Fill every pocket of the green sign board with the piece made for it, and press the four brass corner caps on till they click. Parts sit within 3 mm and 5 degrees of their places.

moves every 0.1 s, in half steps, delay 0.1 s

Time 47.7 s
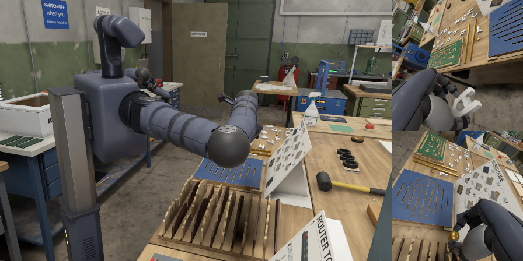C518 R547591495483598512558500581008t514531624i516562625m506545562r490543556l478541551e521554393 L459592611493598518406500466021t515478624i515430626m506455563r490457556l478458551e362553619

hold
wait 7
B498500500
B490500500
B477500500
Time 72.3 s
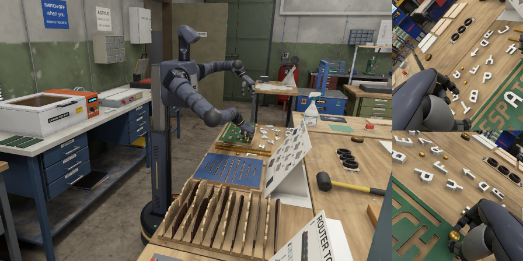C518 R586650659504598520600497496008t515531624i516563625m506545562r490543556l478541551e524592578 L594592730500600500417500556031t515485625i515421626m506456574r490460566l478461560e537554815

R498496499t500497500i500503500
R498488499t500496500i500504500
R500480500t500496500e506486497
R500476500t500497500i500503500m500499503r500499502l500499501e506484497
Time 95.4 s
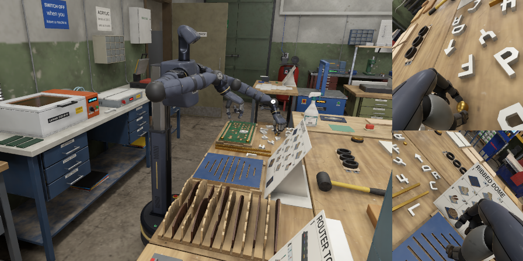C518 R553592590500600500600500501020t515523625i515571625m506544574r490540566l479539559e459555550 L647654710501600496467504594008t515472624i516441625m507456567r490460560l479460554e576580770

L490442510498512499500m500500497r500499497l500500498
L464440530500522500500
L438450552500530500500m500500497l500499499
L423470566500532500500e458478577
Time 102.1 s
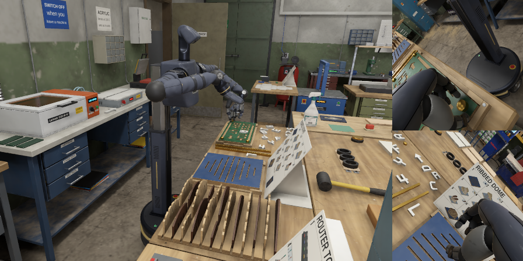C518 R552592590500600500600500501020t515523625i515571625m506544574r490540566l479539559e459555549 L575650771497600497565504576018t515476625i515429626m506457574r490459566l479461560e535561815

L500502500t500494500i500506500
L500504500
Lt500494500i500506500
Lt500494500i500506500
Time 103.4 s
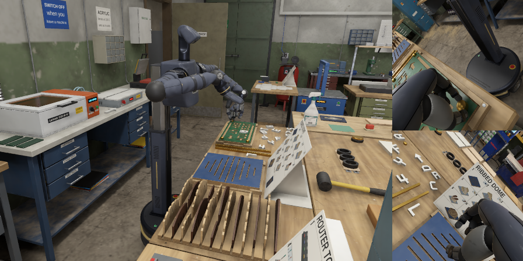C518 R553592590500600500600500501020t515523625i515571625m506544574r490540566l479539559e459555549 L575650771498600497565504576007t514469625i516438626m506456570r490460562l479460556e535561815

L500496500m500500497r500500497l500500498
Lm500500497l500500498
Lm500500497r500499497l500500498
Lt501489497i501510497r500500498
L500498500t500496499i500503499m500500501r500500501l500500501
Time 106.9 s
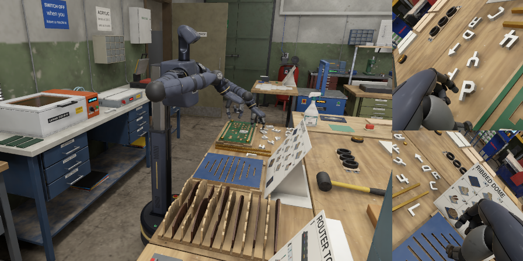C518 R552592590500600500600500501020t515523625i515571625m506544574r490540566l479539559e459555550 L614642697501600498412502547038t515490624i515417625m506456574r490460566l479461560e565592781

L555504396501426498500
L548510408503434499500e539528345
L534520432503446499500
L521528459502460497500
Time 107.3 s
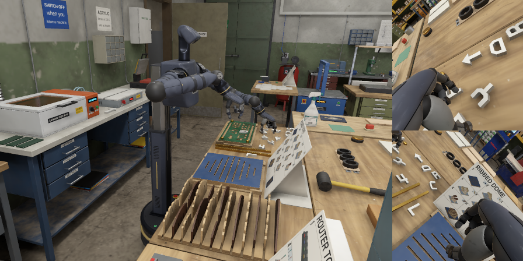C518 R552592590500600500600500501020t515523625i515571625m506544574r490540566l479539559e459555549 L625643676501600499400501497038t515490624i515417625m506456574r490460566l479461560e573599750

L510526483502476497500
L502512497501490498500
hold
L500500500
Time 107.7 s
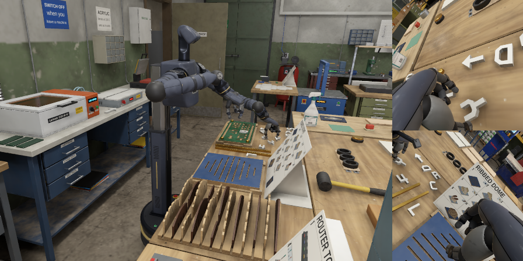C518 R552592590500600500600500501020t515523625i515571625m506544574r490540566l479539559e459555549 L627647672502600500402502482038t515490624i515417625m506456574r490460566l479461560e572601744

Lt500497500i500502500
L501510498t500494500i500505500
L501522498502500501500i500505500
L500528500t500496500i500505500
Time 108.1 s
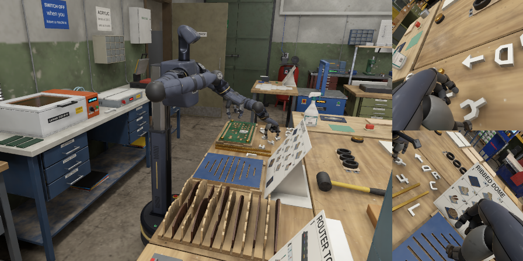C518 R552592590500600500600500501020t515523625i515571625m506544574r490540566l479539559e459555550 L627648672503600500402502482034t515487624i515419625m506456574r490460566l479461560e572601744

L500526500t500497500i500505500
L500522500t500497500i500505500
L500516500t500496500i500505500
L499510502i500505500
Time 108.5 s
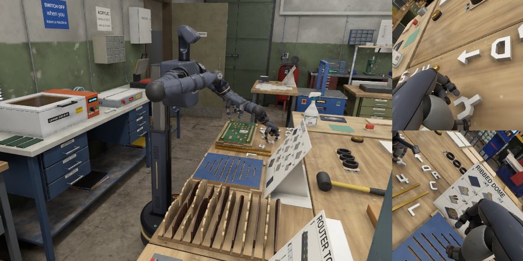C518 R552592590500600500600500501020t515523625i515571625m506544574r490540566l479539559e459555549 L627654672502600501402502482026t515482624i515426625m506456574r490460566l479461560e571603742

L499506502t500496500i500505500
Lt500496500i500502500
Lt500498500i500503499r500500499
Lt500494499i501508498m500500498r500500497l500499498
Lt500493499i501509498m500500497l501500497
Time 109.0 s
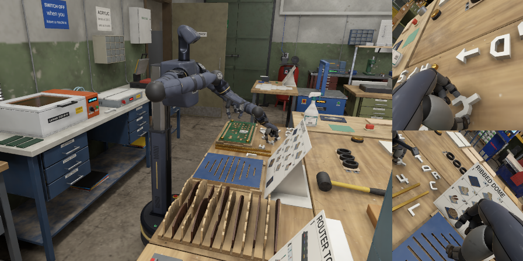C518 R552592590500600500600500501020t515523625i515571625m506544574r490540566l479539559e459555549 L627655672502600501402502482021t515479624i515430625m506456573r490460565l478461559e570604742

Lt500492499i501509499m500500497r500500497l501499497
Lm500500497r500500497l501499498
L500492500m500500497r500500497l501499498
L500482500m500500497r500500497l500500498
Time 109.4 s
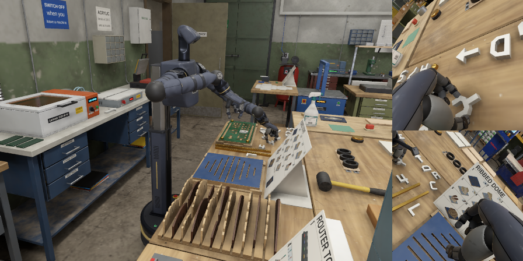C518 R552592590500600500600500501020t515523625i515571625m506544574r490540566l479539559e459555550 L627655672502600501402502482021t515479624i515431626m507456569r490460561l479460555e570604743

L498464503500510500500
L495446509500522500500t501491498i501508498m500500497r500499497l500500498e515474538
L480442530500542500500
L458452557500560500500m500500497r500499498l500499498
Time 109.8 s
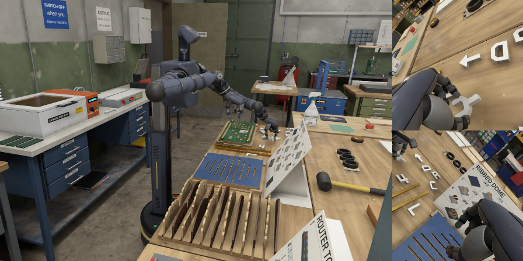C518 R552592590500600500600500501020t515523625i515571625m506544574r490540566l479539559e459555549 L625645675502600501400502499021t515479624i515431625m507456566r490459558l478460553e572599752

L442470577499570502500
L437486586499572502500m500499498r500499498l500499498
L435494585499572502500e452446639
L434500582499574502500e448432627
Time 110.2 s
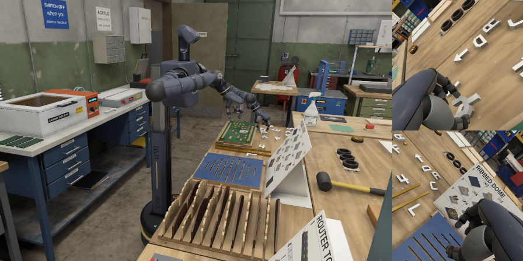C518 R552592590500600500600500501020t515523625i515571625m506544574r490540566l479539559e459555550 L612641692502600500413502549021t515479624i515430625m507455563r490458556l478458551e565591782

L434500582499574502500
L435502585499572502500
L439500582499570502500
L444500576499564502500
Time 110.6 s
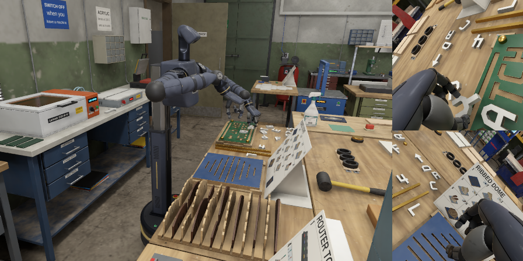C518 R552592590500600500600500501020t515523625i515571625m506544574r490540566l479539559e459555549 L598641710502600499451501587021t515479624i515430625m507455563r490458556l478458551e553576802

L447500571499560502500
L447502571499562502500
L447504571499562502500
L450512566499558502500
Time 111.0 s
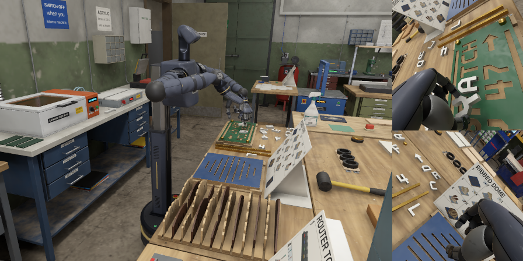C518 R552592590500600500600500501020t515523625i515571625m506544574r490540566l479539559e459555549 L588641723501600499489502599021t515479624i515430625m507455563r490458556l478458551e545569809

L458518557498552503500
L472524537499540502500
L486526520501526503500
L496516507501514503500
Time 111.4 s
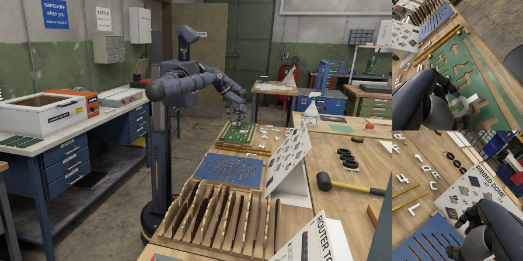C518 R552592590500600500600500501020t515523625i515571625m506544574r490540566l479539559e459555549 L580645734500600498524503597021t515479624i515430625m507455563r490458556l478458551e541567812

L499506502
hold
hold
L498504499
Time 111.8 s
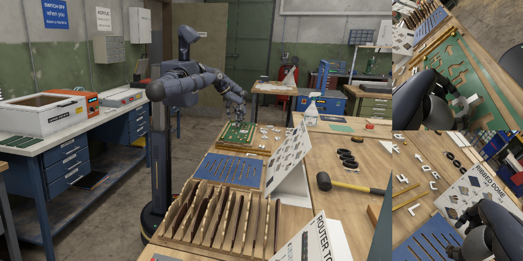C518 R552592590500600500600500501020t515523625i515571625m506544574r490540566l479539559e459555549 L579646734499600498527503596021t515479624i515430625m507455563r490458556l478458551e542568811

L498508499498500499500
L498512499
L500514500
L498512499
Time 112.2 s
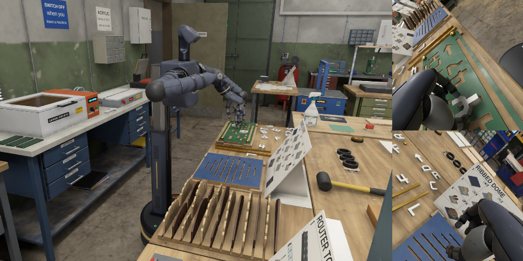C518 R552592590500600500600500501020t515523625i515571625m506544574r490540566l479539559e459555549 L579649734499600497527503596021t515479624i515430625m507455563r490458556l478458551e542568811

L500508500
L500506500
hold
hold
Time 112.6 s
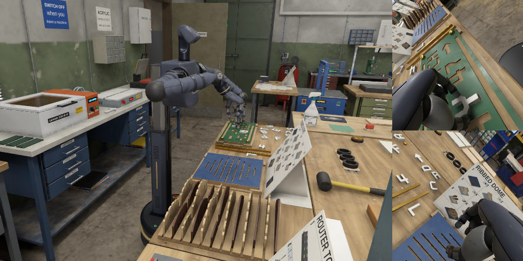C518 R552592590500600500600500501020t515523625i515571625m506544574r490540566l479539559e459555549 L579650734499600497527503596021t515479624i515430625m507455563r490458556l478458551e542569811

L500502500t501494499i501506499r500499500
Lt500498500i500502500
Lt500501500i500499500r500501500
L500498500t500502500i500498500r500501500
L500488500t500504500i500497500
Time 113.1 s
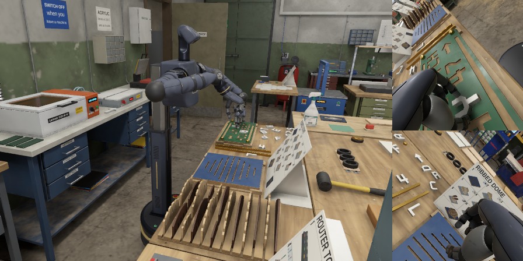C518 R552592590500600500600500501020t515523625i515571625m506544574r490540566l479539559e459555549 L579650734499600497527503596024t515481624i515429626m507455563r490458556l478458551e542569811

L500474500t500504500i500496500
L500466500i500494500m500501505r500501502l500501503
L500466500m500502507r500501506
L500478500m500501507l501502506
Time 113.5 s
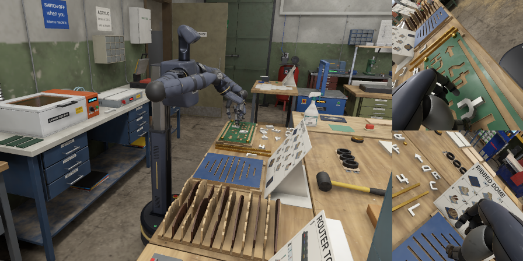C518 R552592590500600500600500501020t515523625i515571625m506544574r490540566l479539559e459555549 L579644734500600497527503596030t515484624i515423626m507457567r490459559l478459553e541567812

Lm500500506l501501503
Lr500500502
Lr500500502l500500502
L503500499500496500500t500504501i500496500m500500501
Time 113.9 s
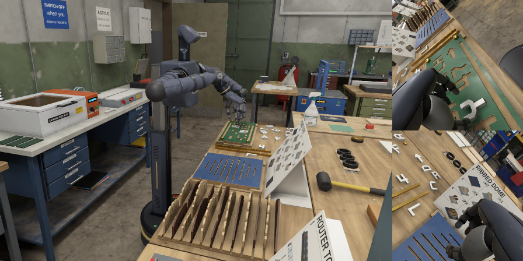C518 R552592590500600500600500501020t515523625i515571625m506544574r490540566l479539559e459555549 L579643734499600497527503596030t515485624i515422626m507457573r490460563l479461556e541566812

L513498498500484500500t500505501i500495500r500500502
L526498494500468500500t500504500r500500502l500500502
L540498491500448500500
L551500488500434500500r500500501
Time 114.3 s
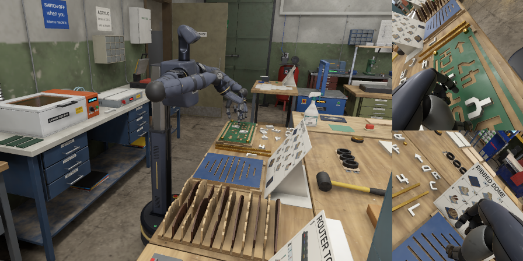C518 R552592590500600500600500501020t515523625i515571625m506544574r490540566l479539559e459555549 L583643733500600497509503600037t515489625i515417626m507457574r490460565l478461559e540566812

L554498487500432500500
L552498486500434500500l501500500e509496496
L551498488501436498500
L549498487501438498500
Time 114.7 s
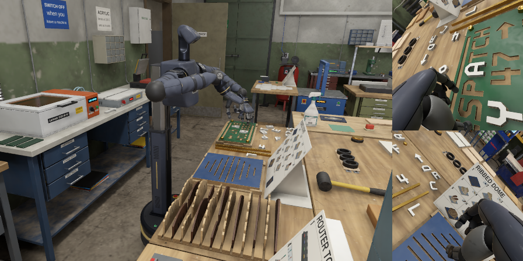C518 R552592590500600500600500501020t515523625i515571625m506544574r490540566l479539559e459555549 L596642730501600498455502589038t515489624i515417626m507457574r490460566l479461559e541565812

L549498487500438500500e513526489
L554498487500432500500e517542482
L561498487501422498500e526556471
L569498484501416498500
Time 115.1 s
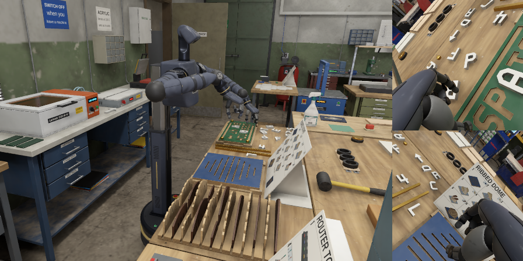C518 R552592590500600500600500501020t515523625i515571625m506544574r490540566l479539559e459555549 L606642728501600498421502562038t515489624i515417626m507457574r490460566l479461559e544571809

L572502484501412498500
L566508485503416499500
L558516487503424499500
L543520490503436499500
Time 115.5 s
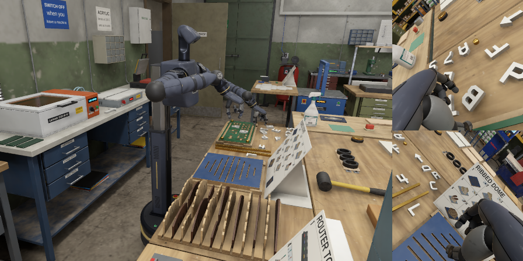C518 R553592590500600500600500501020t515523625i515571625m506544574r490540566l479539559e459555549 L622644724502600499400502497038t515489624i515417626m507457574r490460566l479461559e556588794

L525524493503450499500e528534447
L511520497503470499500
L503510499503488499500
L499502502500496500500
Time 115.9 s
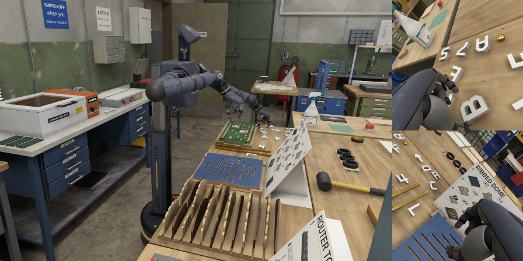C518 R553592590500600500600500501020t515523625i515571625m506544574r490540566l479539559e459555550 L626647723502600500404502473038t515489624i515417626m507457574r490460566l479461559e560593786

L499500502
hold
L498508499t500495500i500504500
L497522501502502501500
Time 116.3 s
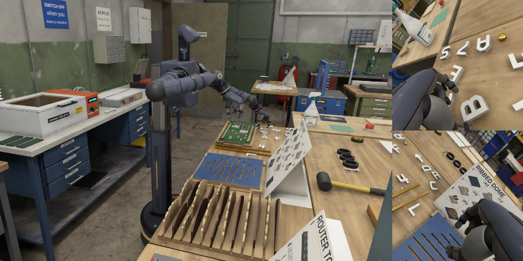C518 R552592590500600500600500501020t515523625i515571625m506544574r490540566l479539559e459555549 L626648723502600500404502472036t515489624i515418626m507457574r490460566l479461559e560593786

L497528501i500504500
L500526500t500496500i500505500
L500522500i500505500
L500518500t500496500i500506500
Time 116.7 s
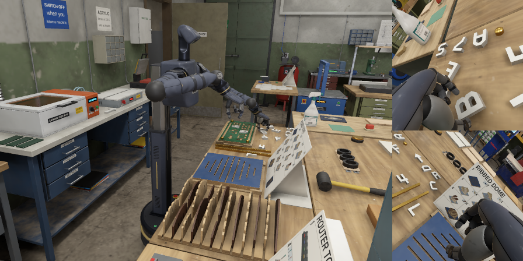C518 R552592590500600500600500501020t515523625i515571625m506544574r490540566l479539559e459555550 L625654723502600501404502473028t515483624i515424626m507457574r490460566l479461559e559595785

L500510500t500496500i500506500
L500506500t500496500i500506500
Lt500496500i500506500
Lt500499500i500503499
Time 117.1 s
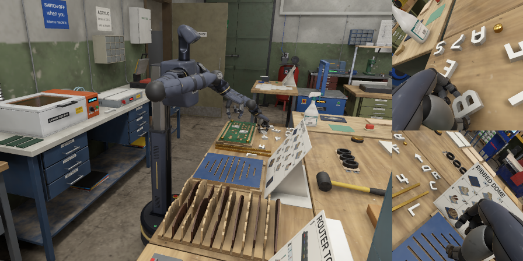C518 R552592590500600500600500501020t515523625i515571625m506544574r490540566l479539559e459555549 L625655723502600501404502473022t515480625i515430626m507457574r490460566l479461559e559596785

Lt500495499i501507498m500500499r500500499l500500499
Lt500491498i501509497m500500497r500500497l500500497
Li501508498
Li501508499m500500497r500500497l501500497
L500494500t501491499m500500497r500500497
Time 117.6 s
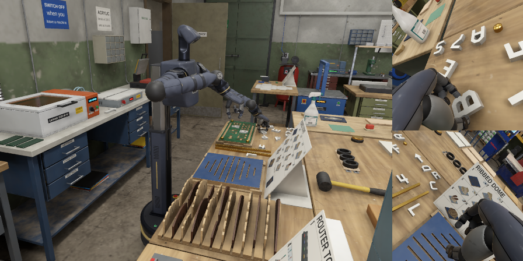C518 R552592590500600500600500501020t515523625i515571625m506544574r490540566l479539559e459555549 L625655723502600501404502473021t515479624i515431625m507457571r490460562l479461556e559596785

L500482500m500500497l500499498
L499468502501508498500i501509498m500500497r500500497l500500498
L496456502501522498500
L486452513500540500500m500500497r499499497l500499498
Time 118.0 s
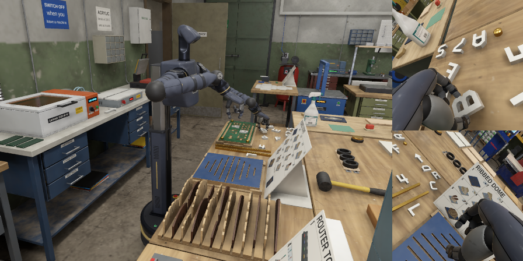C518 R553592590500600500600500501020t515523625i515571625m506544574r490540566l479539559e459555549 L625649723502600501402503481021t515479624i515431625m507457567r491460559l479460554e558593788

L471452527499560502500
L457462538499572502500
L449476544499574502500m500499498r500499499l500499498
L445490547499574502500
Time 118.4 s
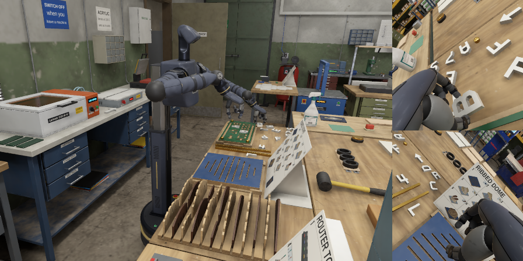C518 R552592590500600500600500501020t515523625i515571625m506544574r490540566l479539559e459555549 L617641731502600500404502529021t515479624i515431625m507456564r490459557l478459552e549578804

L446496545497570501500
L451498541497566501500m500499499r500499499
L456500540499560502500
L462500538499554502500
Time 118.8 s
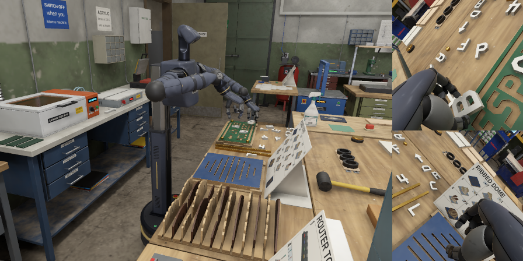C518 R552592590500600500600500501020t515523625i515571625m506544574r490540566l479539559e459555550 L606641740501600499430501571022t515479624i515431625m507455563r490458556l478458551e539565813

L461500535497554501500
L458502536499556502500
L458502536500556500500
L456504540499562502500
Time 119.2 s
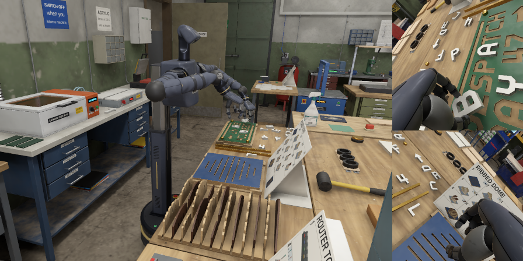C518 R552592590500600500600500501020t515523625i515571625m506544574r490540566l479539559e459555550 L597641747501600499464502593022t515479624i515431625m507455563r490457556l478458551e534560816

L452506544499570502500
L454510540497568501500
L459518534499560502500
L473524523502546501500
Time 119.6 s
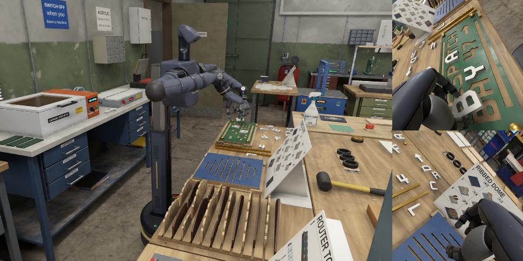C518 R552592590500600500600500501020t515523625i515571625m506544574r490540566l479539559e459555550 L588643756500600497512503599022t515479624i515431625m507455563r490457556l478458551e534560816

L486522513502532501500
L493516505501518503500
hold
hold
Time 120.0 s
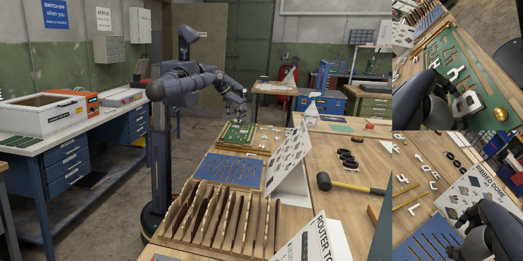C518 R553592590500600500600500501020t515523625i515571625m506544574r490540566l479539559e459555550 L586646758499600498527503596022t515479624i515431625m507455563r490457556l478458551e536563815

hold
L502504497
L503508495501500503500
L502512497
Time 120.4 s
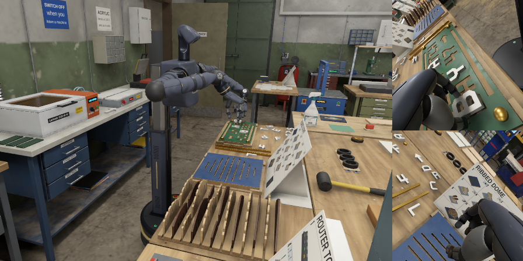C518 R552592590500600500600500501020t515523625i515571625m506544574r490540566l479539559e459555549 L586647757498600498527502596022t515479624i515431625m507455563r490457556l478458551e536564814

L501514498
L498512499
L498508499
L500504500
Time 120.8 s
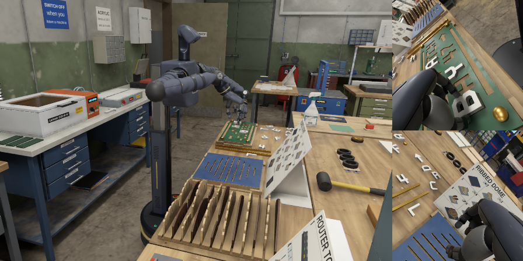C518 R552592590500600500600500501020t515523625i515571625m506544574r490540566l479539559e459555549 L586650757497600498527502596022t515479624i515431625m507455563r490457556l478458551e537565814

L500502500
L500502500
hold
hold
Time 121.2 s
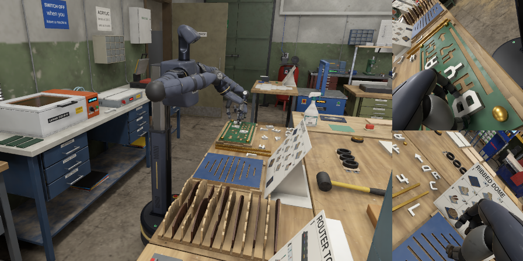C518 R552592590500600500600500501020t515523625i515571625m506544574r490540566l479539559e459555549 L586650757497600498527502596022t515480625i515431625m507455563r490457556l478458551e537565814

L500502500t500496499i500504499
Lt501500500i500501500
Lt500502500i500499500
L500498500t500503500i500497500
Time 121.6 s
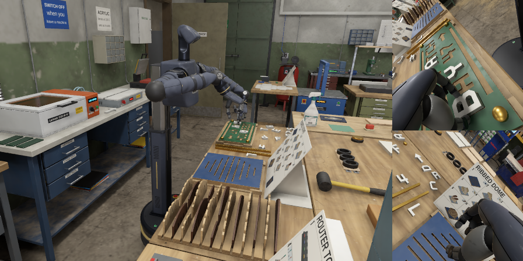C518 R552592590500600500600500501020t515523625i515571625m506544574r490540566l479539559e459555549 L586650757497600498527502596023t515480624i515430626m507455563r490457556l478458551e537565814

L500488500t500504500i500496500
L502474501t500506500i500493500m500501503r500501502l500501501
L500466500t500503500m500501506r500503503l501502505
L498466499t500501500i500496500r500502506l500501504
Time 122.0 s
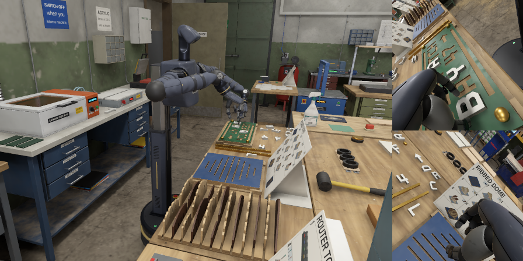C518 R552592590500600500600500501020t515523625i515571625m506544574r490540566l479539559e459555549 L586646757497600498527502596032t515486624i515423626m507456566r490459558l478459552e536563815

L500478500t500499500m499500506r500501504l501502504
Lm499500506r500500503l500501504
Lr500500502l501501504
Lr500500502
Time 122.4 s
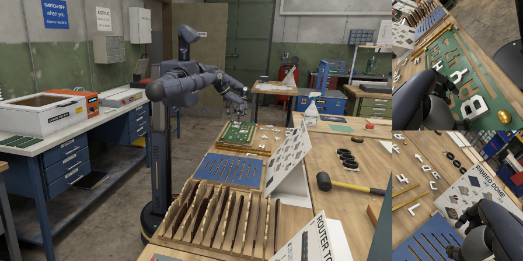C518 R552592590500600500600500501020t515523625i515571625m506544574r490540566l479539559e459555549 L586643757497600498527502596031t515485624i515422626m506456573r490460563l479461558e535562815

L501498498t500502500i500498500r500500502
L508498482500496500500r500500502
L519498463500492500500i500498500r500500502l500500501
L531500442500488500500
